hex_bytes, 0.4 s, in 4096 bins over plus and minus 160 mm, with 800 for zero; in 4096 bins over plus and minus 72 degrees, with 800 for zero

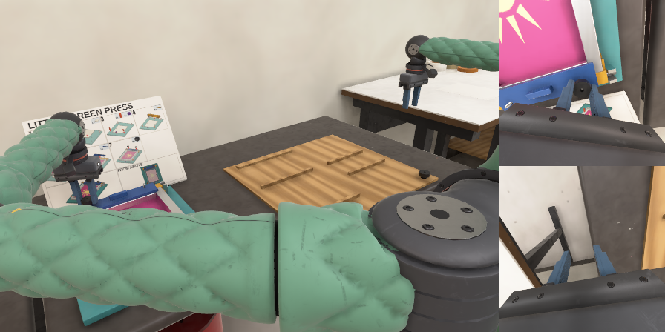R 597 435 1342, 0 100 0, -85 0 -52, 44. L -478 504 852, 0 100 1, -100 0 -5, 29. Base. Camera 1322, -2 45 89, 100 5 0

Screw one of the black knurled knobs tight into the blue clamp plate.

8008008008008008009A47FF805800806802D07FF3800800800
